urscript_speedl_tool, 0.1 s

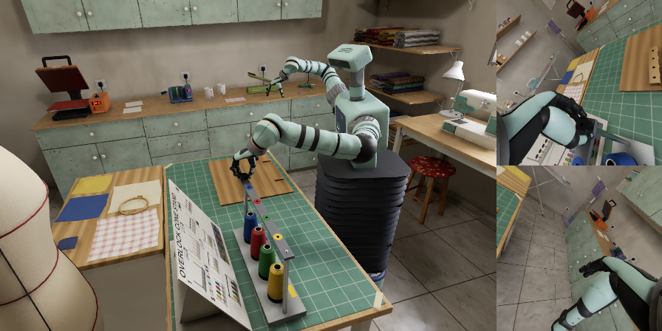R 141 466 1711, 0 100 0, -89 0 45, 81, tips 13 -10 103, 18 89 104, 3 90 105. L -33 488 824, 1 100 -1, 94 -1 -35, 20, tips 14 -24 104, 20 -55 105, 6 -57 105. Base. Camera 1607, -2 48 88, 100 4 0

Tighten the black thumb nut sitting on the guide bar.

speedl(in_tool([0.003, 0.002, 0.001, 0.00, 0.00, 0.00]), a=5) # right
rq_move(0) # right
set_thumb([0.000, 0.000, 0.000]) # right
set_index([0.000, 0.000, 0.000]) # right
set_middle([0.000, 0.000, 0.000]) # right
speedl(in_tool([-0.002, 0.004, 0.000, 0.00, 0.01, 1.85]), a=5) # left
rq_move(238) # left
set_thumb([-0.008, 0.016, 0.002]) # left
set_index([0.000, 0.000, 0.000]) # left
set_middle([0.000, 0.000, 0.000]) # left
set_base([0.000, 0.000, 0.00])
